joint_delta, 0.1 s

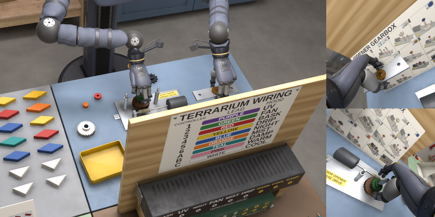R joints 84 34 -90 103 47 -78 78, 592 -104 90, 2 0 -100, 100 -8 2, 55, tips 15 12 125, 24 82 125, 7 82 125, -10 40 66, -22 39 59. L joints 93 12 -75 46 62 -70 30, 768 102 222, 2 0 -100, -100 7 -2, 39, tips 15 -19 124, 24 -72 126, 6 -73 125, -10 -43 56, -22 -42 51. Torso joints 625. Camera 1674 -745 1571, -52 36 -78, 43 89 13

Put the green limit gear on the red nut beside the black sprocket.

R489499496499487506506501t500500500i500500500r500500500l500500500 L500501500503500499502485t501481496i499510498m500510497r500500500l500500500
